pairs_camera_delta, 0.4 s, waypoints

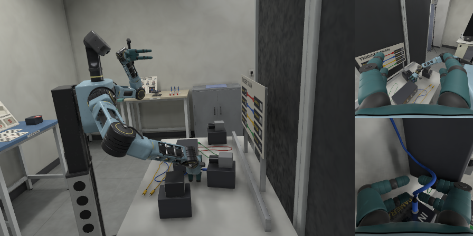R 95 255 1137, 23 46 86, 10 -89 45, 13, tips 19 -15 109, 19 15 109, -19 16 109, -19 -16 109. L -206 -337 1263, 57 24 -78, -82 25 -52, 112, tips 19 66 131, 19 -66 131, -19 -66 131, -19 66 131. Base. Camera 1434, -8 -96 -26

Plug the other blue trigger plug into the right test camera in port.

R: position x=-2 y=-1 z=-4 rotation rx=-0.9 ry=+0.6 rz=+0.1 grip=+3 thumb thumb_x=+0 thumb_y=-1 thumb_z=+0 index index_x=+0 index_y=+2 index_z=+0 middle middle_x=+0 middle_y=+0 middle_z=+0 ring ring_x=+0 ring_y=-1 ring_z=+0 | L: position x=+0 y=+0 z=+0 | base forward=+0 left=+0 turn_left=+0.0
